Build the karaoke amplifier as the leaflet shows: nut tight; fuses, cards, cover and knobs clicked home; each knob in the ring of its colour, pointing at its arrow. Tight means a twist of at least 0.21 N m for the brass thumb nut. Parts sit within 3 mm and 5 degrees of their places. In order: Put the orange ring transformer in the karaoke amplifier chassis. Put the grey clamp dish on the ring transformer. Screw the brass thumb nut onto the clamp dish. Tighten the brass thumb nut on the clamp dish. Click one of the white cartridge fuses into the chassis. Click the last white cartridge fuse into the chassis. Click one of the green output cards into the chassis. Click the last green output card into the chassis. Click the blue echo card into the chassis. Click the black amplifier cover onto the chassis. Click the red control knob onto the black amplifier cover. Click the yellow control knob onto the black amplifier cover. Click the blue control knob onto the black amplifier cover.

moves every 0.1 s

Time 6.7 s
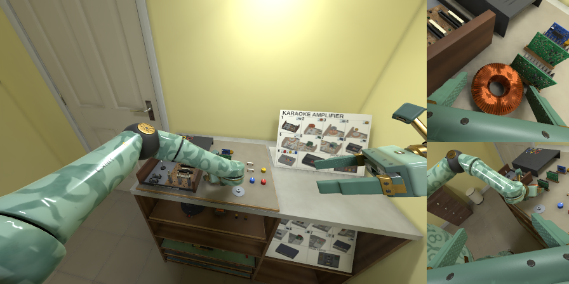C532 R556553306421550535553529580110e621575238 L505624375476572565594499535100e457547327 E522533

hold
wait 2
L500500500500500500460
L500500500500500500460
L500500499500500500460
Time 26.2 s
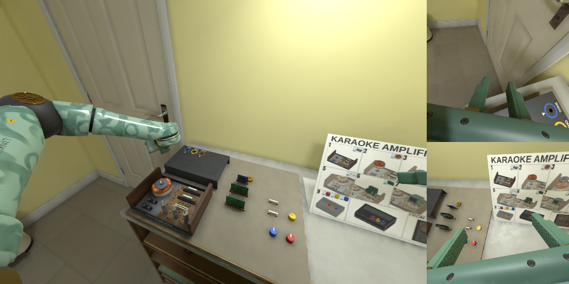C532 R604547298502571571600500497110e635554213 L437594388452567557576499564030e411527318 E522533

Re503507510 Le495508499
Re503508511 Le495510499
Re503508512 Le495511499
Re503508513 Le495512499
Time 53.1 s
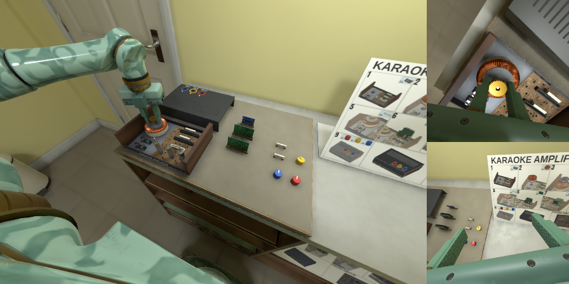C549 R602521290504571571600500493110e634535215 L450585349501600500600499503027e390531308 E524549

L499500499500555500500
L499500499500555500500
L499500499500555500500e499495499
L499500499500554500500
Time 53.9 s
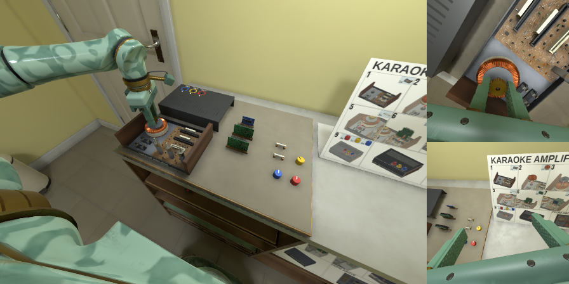C549 R602521290504571571600501493110e634536215 L449585349500600500501500400027e390529308 E524549

L499500499500554500500
L499500499500555500500e500496500
L499500499500555500500
L499500499500555500500
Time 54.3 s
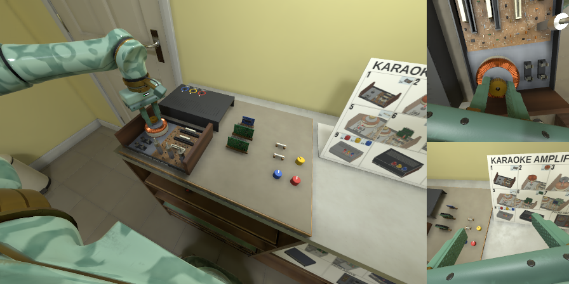C549 R602521290504571571600500493110e634536215 L450585349500600500423500436027e390528308 E524549

L499500499500554500500
L499500499500555499500
L499500499500541499500e499496500
L499500499500520500500
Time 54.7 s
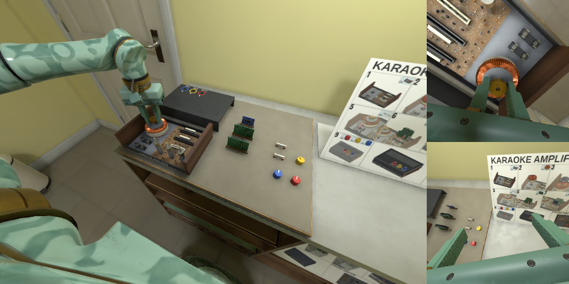C549 R602521290504571571600500493110e634536215 L450585349501600500400501503027e390527307 E524549

hold
hold
L499500499500499500511
hold
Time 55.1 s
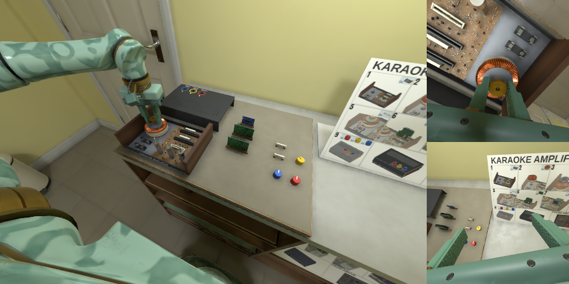C549 R602521290504571571600500493110e634536215 L449585349501600500400501508038e390527307 E524549

hold
L500499500
L500499500500495500500
L500499500500476500500
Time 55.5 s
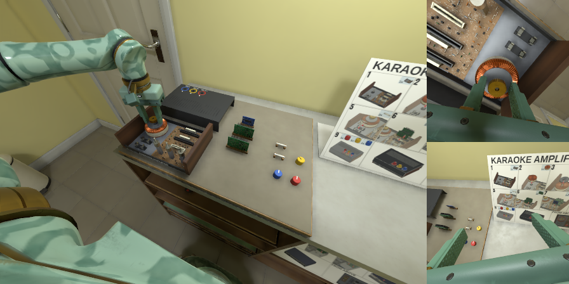C549 R602521290504571571600500493110e634536215 L449585349501600500400501507038e390527307 E524549

L500499500500456500500
L500500500500447500500
L500500500500446500500
L500500499500446500500
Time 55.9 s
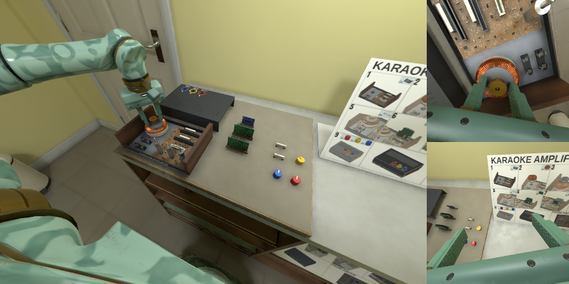C549 R602521290504571571600500493110e634536215 L449585349501600500420501440038e390528307 E524549

L500499499500446500500
L500499499500445500500e501499501
L500500500500445500500
L500500500500445500500
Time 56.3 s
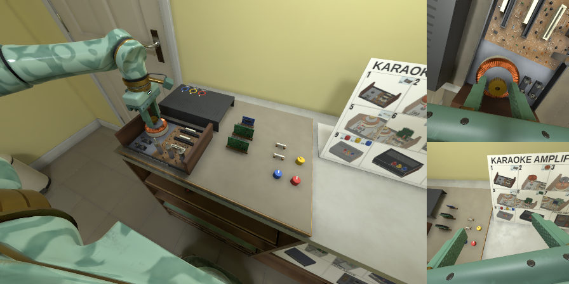C549 R602521290504571571600500493110e634536215 L450585349501600500477500403038e390529308 E524549

L499500499500446500500
L500499500500446500500
L500499500500445500500
L500500499500446500500
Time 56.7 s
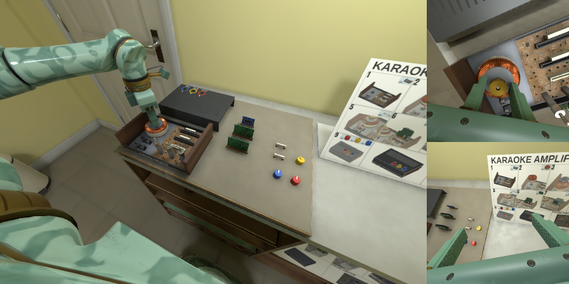C549 R603521290504571571600500493110e634536215 L449585349501600500561500420038e390530308 E524549

L500500499500445500500
L500499500500445500500e501499501
L500499500500445500500
L500499500500445500500
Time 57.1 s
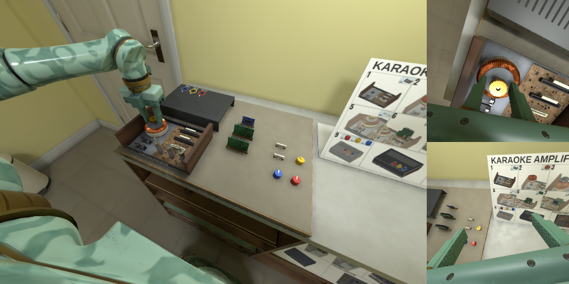C549 R603521290504571571600500493110e634536215 L450585349501600500599499488038e390531308 E524549

L499500499500446500500
L499500499500445500500
L500500499499446500500
L500500500499445500500
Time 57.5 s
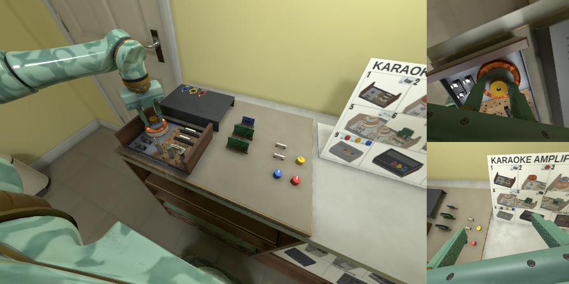C549 R603521290504571571600500493110e634536215 L449585349501600500584499554038e390532308 E524549

L500499500500445500500
L500499499500445501500e501500501
L500499499500446501500
L500500500500446500500
